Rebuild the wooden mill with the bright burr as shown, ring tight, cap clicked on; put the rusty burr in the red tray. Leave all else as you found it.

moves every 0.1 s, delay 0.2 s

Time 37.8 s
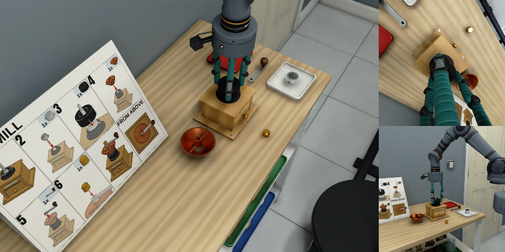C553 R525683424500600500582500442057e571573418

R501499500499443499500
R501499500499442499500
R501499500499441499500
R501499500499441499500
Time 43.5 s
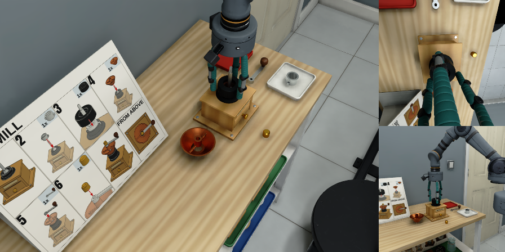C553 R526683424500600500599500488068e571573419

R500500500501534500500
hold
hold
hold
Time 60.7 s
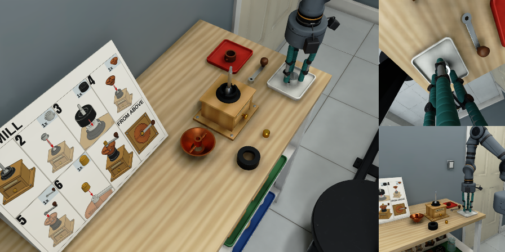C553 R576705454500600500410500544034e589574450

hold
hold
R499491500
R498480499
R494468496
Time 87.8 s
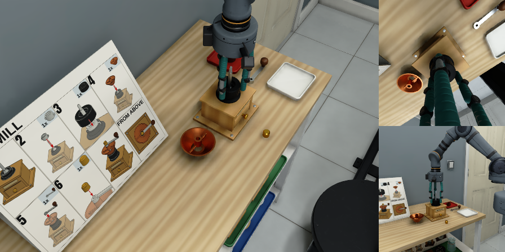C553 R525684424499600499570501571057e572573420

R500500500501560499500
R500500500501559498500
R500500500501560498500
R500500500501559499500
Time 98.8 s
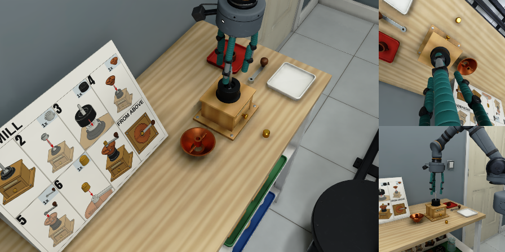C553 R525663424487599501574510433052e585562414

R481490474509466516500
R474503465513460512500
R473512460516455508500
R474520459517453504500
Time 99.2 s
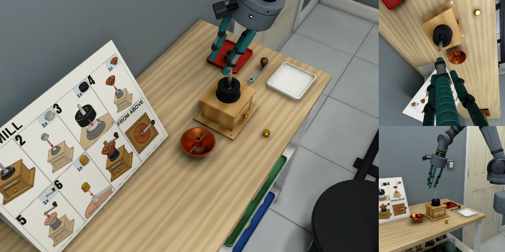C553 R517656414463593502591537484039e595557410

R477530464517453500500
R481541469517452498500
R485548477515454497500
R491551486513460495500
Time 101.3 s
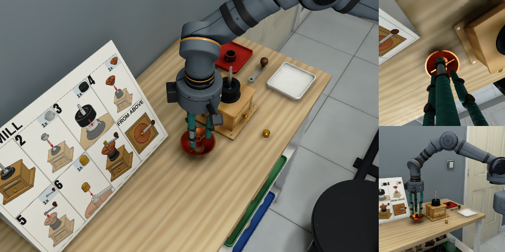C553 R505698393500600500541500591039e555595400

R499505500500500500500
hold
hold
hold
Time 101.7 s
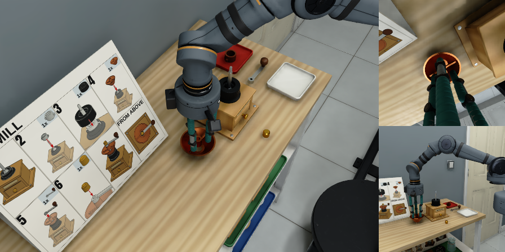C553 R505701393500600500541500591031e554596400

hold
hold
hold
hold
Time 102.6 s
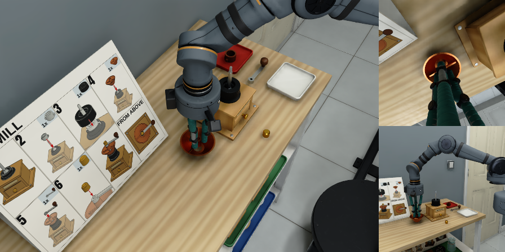C553 R504698393500600500541500591019e556593400

R508446513
R513443519
R518445527
R522451532500499499500
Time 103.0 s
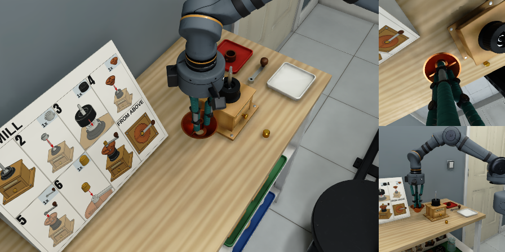C553 R507678397499600500541501591019e564580404

R525457538
R528462541
R526470538
R522479532
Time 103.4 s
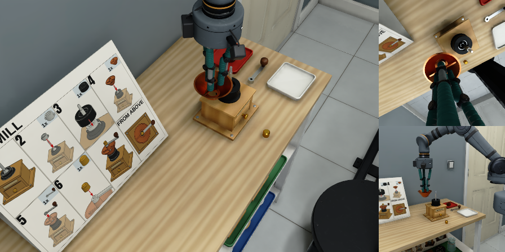C553 R517657411498600499540501592019e577568414

R515495521
R508510512
R503518505
R500519502
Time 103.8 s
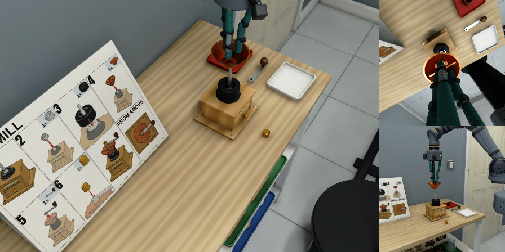C553 R525651423499600499540501592019e583564419

R500515500500499500500
R501511500
R500506500
hold
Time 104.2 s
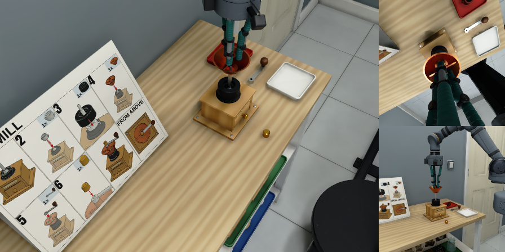C553 R525659424500600500540500592019e581566420

hold
hold
R500500500
R500503500
R500505499
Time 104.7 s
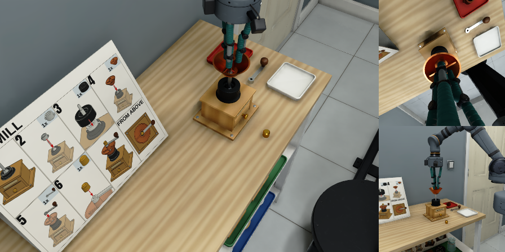C553 R525660424500600500540500592019e581566420

R500505499
R500505500
R500505500
R501505500
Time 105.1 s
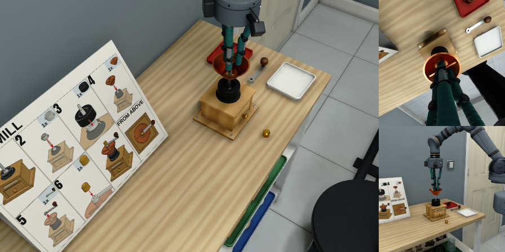C553 R525662424500600500539500592019e580566420

R501505500
R500505500
R500505500
R500505500500499500500
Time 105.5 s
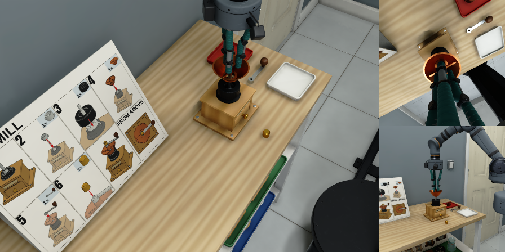C553 R526665424500600500540500592019e579567420

R500505500
R500504500
R500505500
R500505500
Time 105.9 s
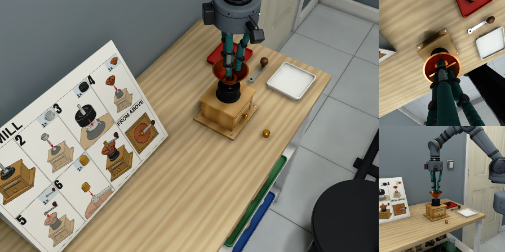C553 R526667424500600500539500592019e578568420

R500505500
R500505500
R500505500
R500505500
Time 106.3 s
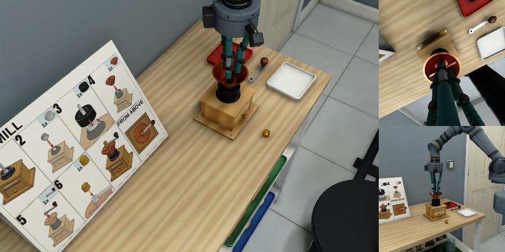C553 R525669424500600500539500592019e577568420

R500505500
R500505500
R500505500
hold
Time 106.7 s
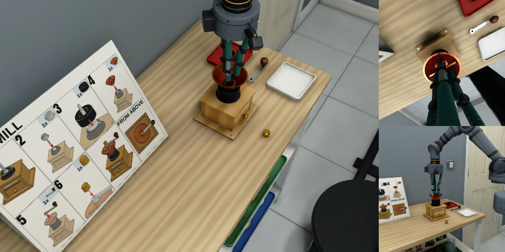C553 R525672424500600500539500592019e577569420

R500502500
R500500500
hold
hold
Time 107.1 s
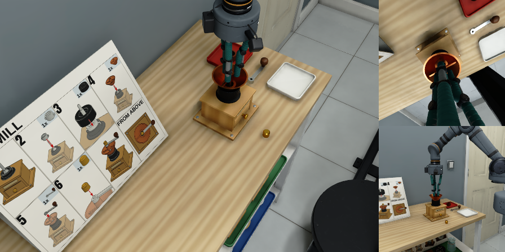C553 R525672424500600500539500592019e576569420

hold
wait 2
R500500500500500500514
hold
hold
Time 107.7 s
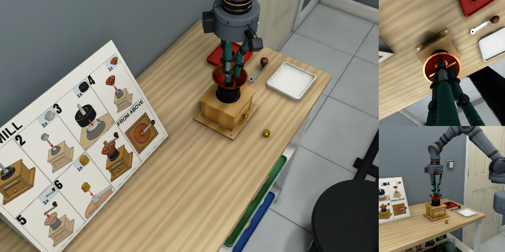C553 R525672424500600500539500592019e576569420

hold
hold
hold
R500495500
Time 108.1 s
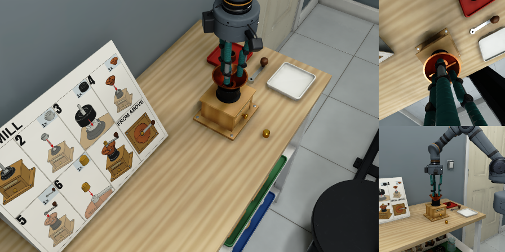C553 R525672424500600500539500592033e576569420

R500485500
R502472502501495503505
R504462506502485508500
R508464513503477512500
R512476521506475515500
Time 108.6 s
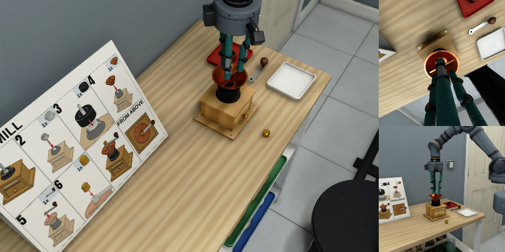C553 R526663424496600501533501594033e584564420

R517495529509471515500
R522515535513463511500
R526530537514455503500
R526538536513452494500
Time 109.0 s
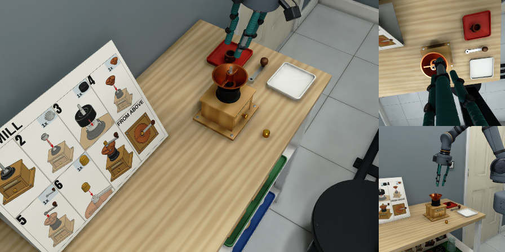C553 R532656435473596506492492599038e604556426

R524545533512451487500
R520551527510451485500
R516555520507453486500
R512555513504458488500
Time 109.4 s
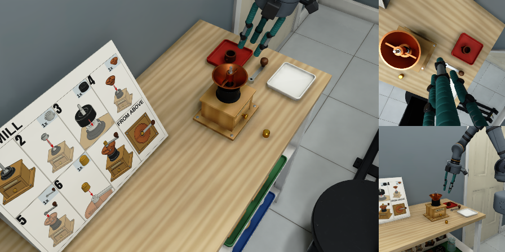C553 R543674449479598506428480566038e597562438

R508547508502467491500
R503535503501478494500
R500520500500489498500
R500508499500496500500
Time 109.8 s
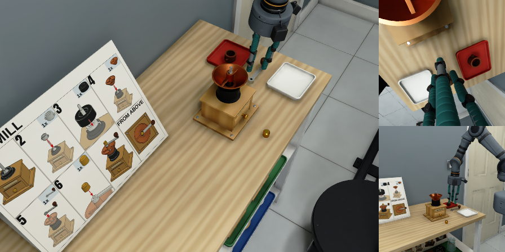C553 R547696455493600503402492516038e584575445

hold
hold
R500500500500500500500
hold
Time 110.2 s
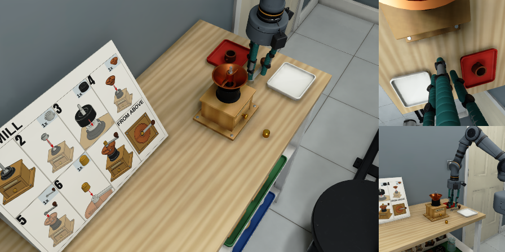C553 R547700455493600503401493509038e582576445

hold
R498507502496500499500
R496514503493500498500
R497517503493500499500
R498515502495500500500
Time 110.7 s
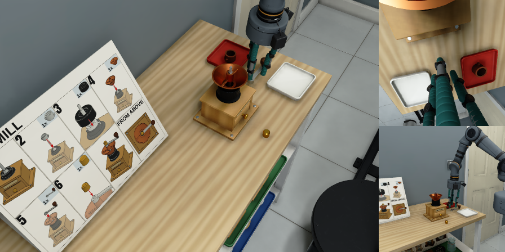C553 R547702455495600500401495509038e581580448

R499512500
R499509500500500500489
R499506500500500500500
R500503500
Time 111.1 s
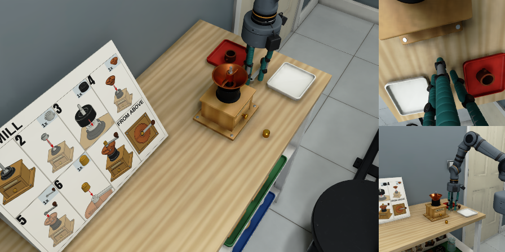C553 R546708455496600494401496510038e578585451

R501501500
hold
hold
R500500500500500500482
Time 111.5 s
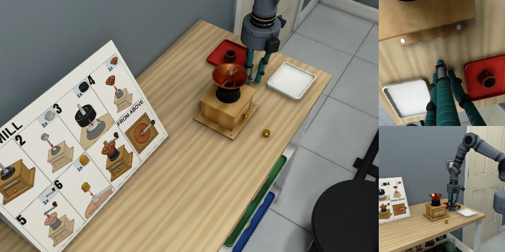C553 R546709456496600494401496510027e578585452

hold
hold
hold
hold
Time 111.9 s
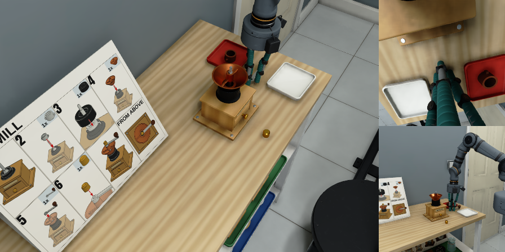C553 R546709456496600494401496510017e578585452

hold
hold
hold
R500491500
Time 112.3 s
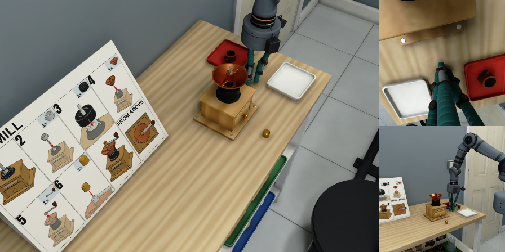C553 R546709456496600494401496510016e578585452

R500480500
R499465498
R497455495501500499500
R493447490
R489444484502500498500
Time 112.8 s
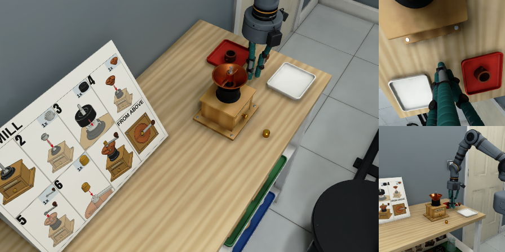C553 R546698455495600494401496510016e584576449

R485446477503500497500
R481451470503500497500
R475457463503500497500
R472463459503500498500
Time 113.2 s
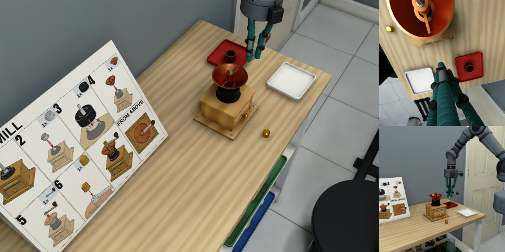C553 R541675447497600497400498509016e590566438

R472471458
R475480461
R482492473
R489501484500500500500
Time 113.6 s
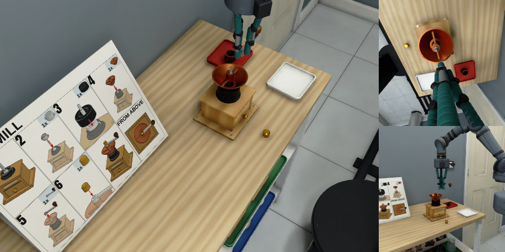C553 R530660430500600500400500509016e584567426

R495506493500500500500
R499508498
R500506499
R500502500
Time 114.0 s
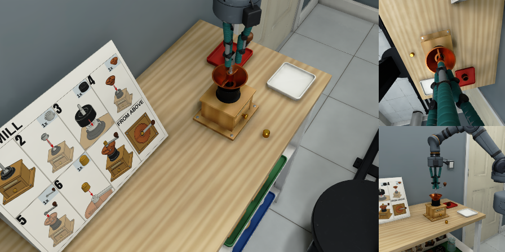C553 R525661424500600500400500510016e581568424

hold
hold
R500501500
R500503500500499500500
R500505500
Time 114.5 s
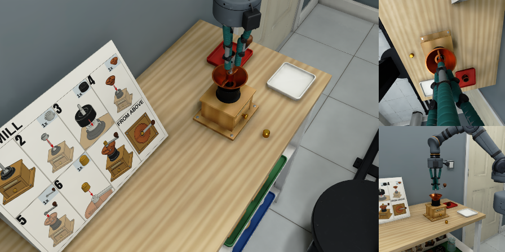C553 R525662424500600500400500509016e581568424

R500506500
R500506500
R499505500
R500505500
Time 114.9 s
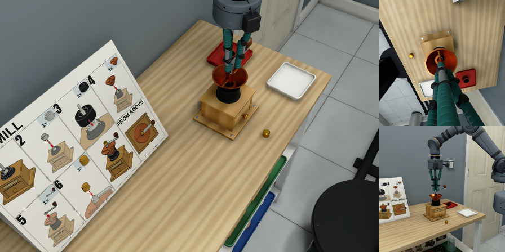C553 R526664424500600500400500509016e580569424

R500506500
R500506500
R499506500
R500504500
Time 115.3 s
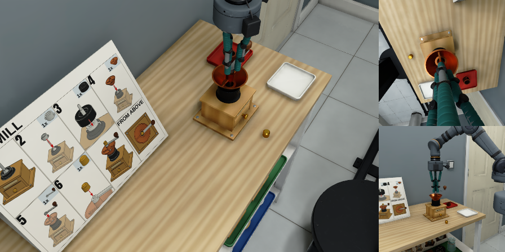C553 R526667424500600500400500509016e580570424

R500500500
hold
hold
hold
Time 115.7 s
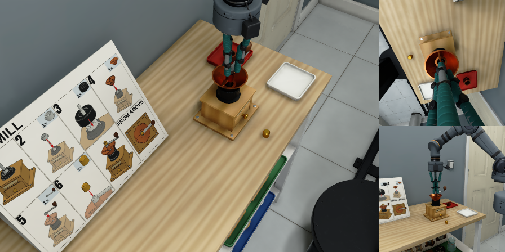C553 R526667424500600500400500509016e580570424

hold
hold
R500500500500500500514
hold
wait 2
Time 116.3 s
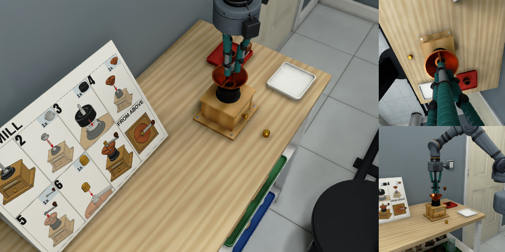C553 R526667424500600500400500509021e580570424

hold
R500494500
R500485499500500500508
R505478497500500501500
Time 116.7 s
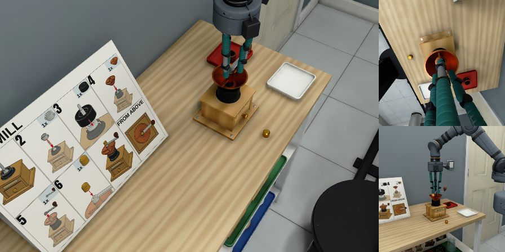C553 R526667424500600500400500509030e580569424

R511477493500500502500
R519489487500500506500
R526505481499500510500
R533521477499500510500
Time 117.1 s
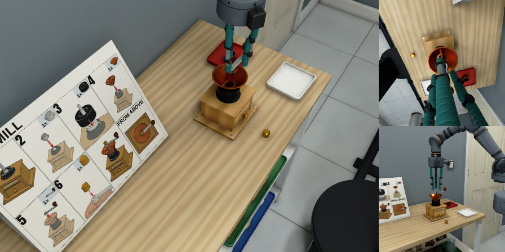C553 R529658422496600500400496508038e589563423

R538531475498500508500
R537540476498500501500
R533547479499500494500
R524552484501500490500
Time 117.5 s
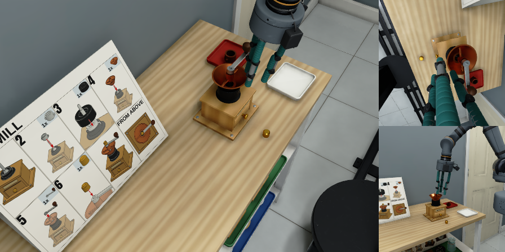C553 R543669411483599498402483509038e599559420

R516555490501500490500
R509548495501500492500
R504535499500500495500
R501518500
